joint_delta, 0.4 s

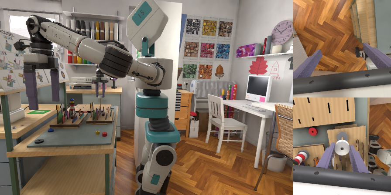R joints 90 67 -82 99 -89 98 -49, 451 -379 181, 0 0 -100, -99 16 0, 43. L joints 106 65 -84 87 96 -111 24, 456 420 288, 0 0 -100, 0 -100 0, 128. Torso joints 389. Base. Camera 121 1007 416, -5 -98 -17, -100 4 4

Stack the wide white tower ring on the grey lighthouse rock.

R486501495504493484501490 B500500500
